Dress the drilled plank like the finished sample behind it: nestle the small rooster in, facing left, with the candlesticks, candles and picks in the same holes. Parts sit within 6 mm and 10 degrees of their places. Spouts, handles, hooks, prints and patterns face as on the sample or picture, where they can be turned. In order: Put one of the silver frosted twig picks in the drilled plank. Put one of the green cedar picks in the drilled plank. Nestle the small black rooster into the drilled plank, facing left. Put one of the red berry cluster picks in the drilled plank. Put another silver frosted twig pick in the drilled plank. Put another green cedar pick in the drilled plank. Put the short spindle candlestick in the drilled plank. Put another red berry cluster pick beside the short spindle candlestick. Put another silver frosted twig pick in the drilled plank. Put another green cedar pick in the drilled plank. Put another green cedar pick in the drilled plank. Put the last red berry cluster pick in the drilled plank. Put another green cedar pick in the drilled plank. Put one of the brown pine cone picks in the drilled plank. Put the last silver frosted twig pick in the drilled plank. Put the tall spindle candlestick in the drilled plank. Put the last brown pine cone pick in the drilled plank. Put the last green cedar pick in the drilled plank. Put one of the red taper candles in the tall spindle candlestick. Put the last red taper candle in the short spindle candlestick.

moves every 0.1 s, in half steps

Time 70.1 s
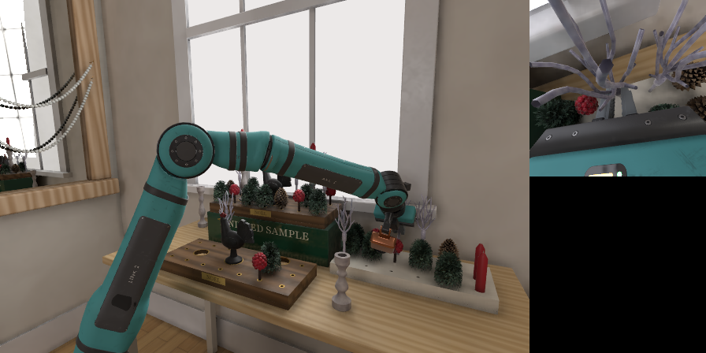C509 R608583479542572555579500439012

R498438500
R498424500
R496406497
R493396495500498500500
R478402481500492500500
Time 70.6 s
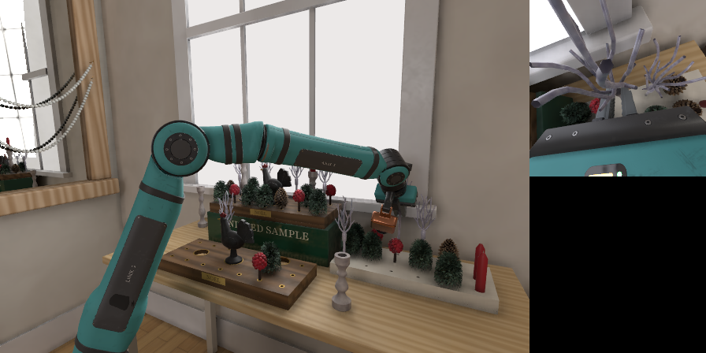C509 R608566478542572555579500439012

R460416467500486498500
R435436445500476498500
R414450432502466500500
R400464428500458500500
R394474430500454500500
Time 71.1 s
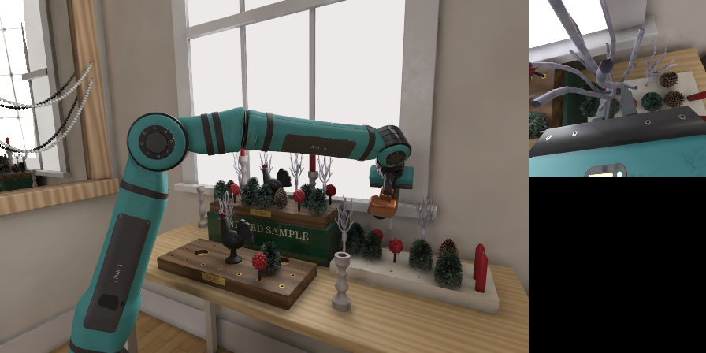C509 R594552467531572562590500456012

R391482437500454500500
R388486443500454502500
R389492451500454502500
R390496459500452502500
R391500470500452500500
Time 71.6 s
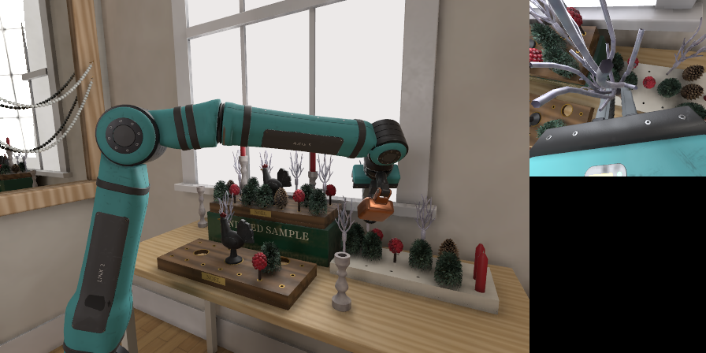C509 R571550455508572569599499489012

R390502476500452500500
R391502484500452500500
R390506492498452502500
R391508502498452502500
R390512510498452502500
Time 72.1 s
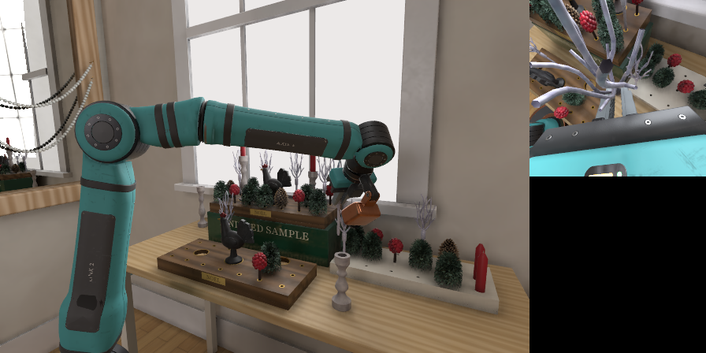C509 R548551451484572567597499524012

R391512518500452500500
R390516524500452500500
R391520532500452502500
R390520540500452502500
R391526550500452502500
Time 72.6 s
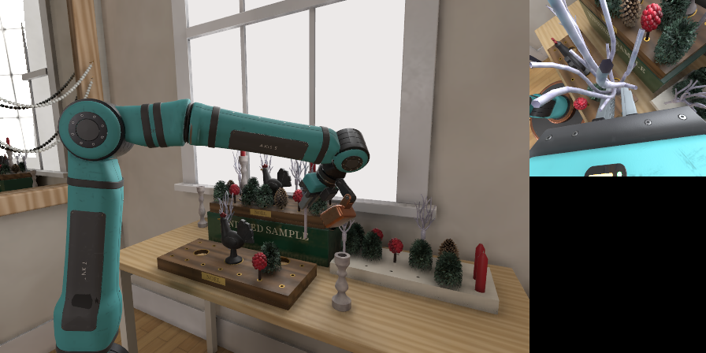C509 R524555457461572557582500557012

R392528556500454500500
R393534563500456500500
R398540567500458500500
R408550569500462500500
R419556564500468500500
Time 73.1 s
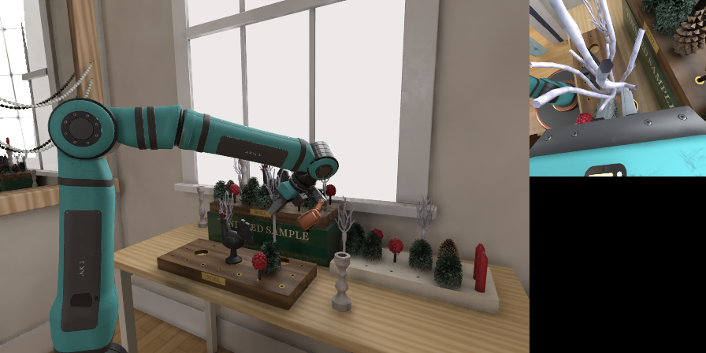C509 R501564470444572541559500581012

R441558547500478500500
R464554530500488500500
R484546512
R494536503
R496520499
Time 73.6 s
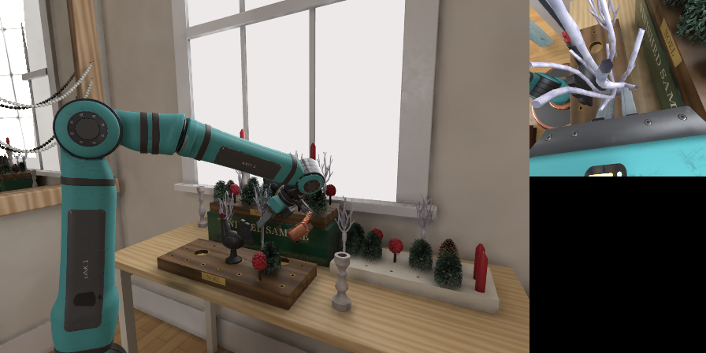C509 R493575477439572535550500587012

hold
hold
hold
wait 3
R498500500
R498502502
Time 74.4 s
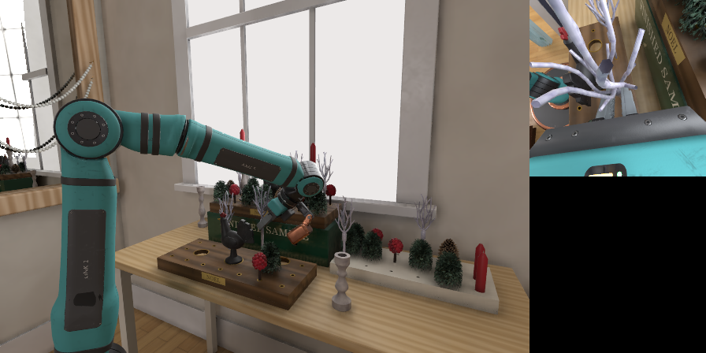C509 R493577477440572535550500587012

R498506502
R498506500
R498508500
R498508500
R498510500
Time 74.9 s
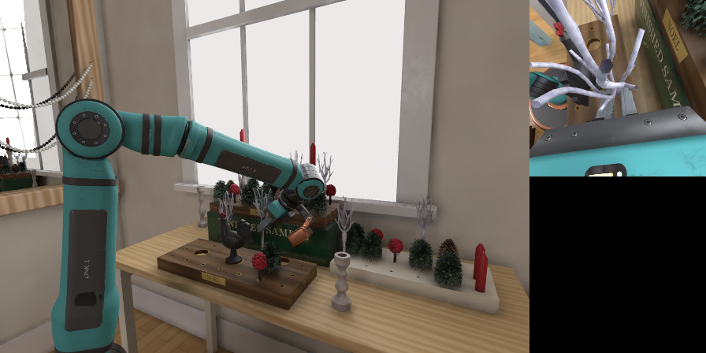C509 R493579477440572535550500586012

R498510500
R498510500
R498510500
R496512499
R496512499
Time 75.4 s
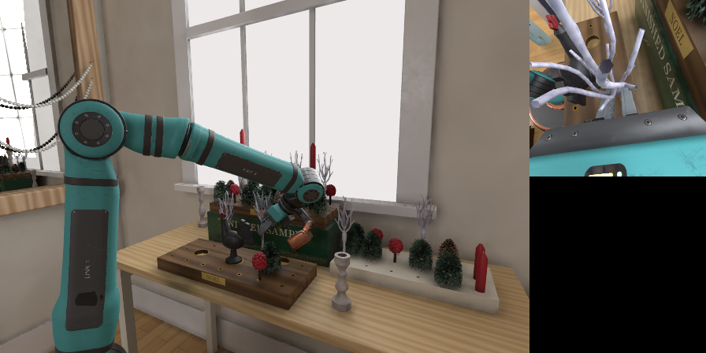C509 R493582477440572535550500587012

R498512500
R498512500
R496512499498500498500
R494510501
R492508503
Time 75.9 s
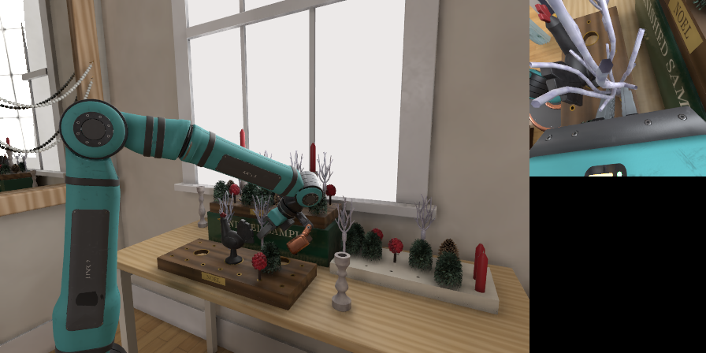C509 R493585477440572534550500587012

R494504501498500498500
R496502501
hold
hold
R498500500500500500518
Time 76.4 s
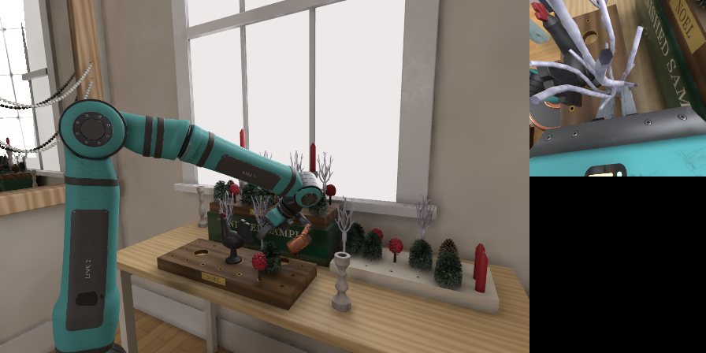C509 R493585477441573534550501587014

hold
hold
hold
hold
hold
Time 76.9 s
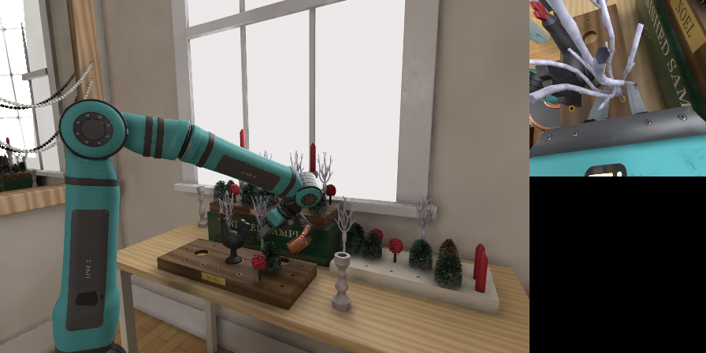C509 R493586478441573534550500587030

hold
hold
hold
hold
hold
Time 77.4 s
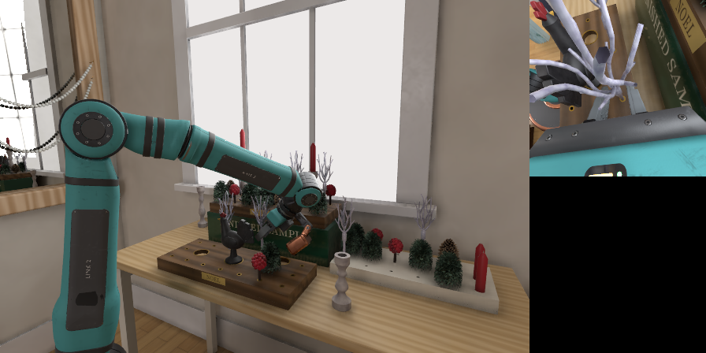C509 R493586478441573534550500587030

R503490496
R511480491
R524464483
R535450478
R544440473
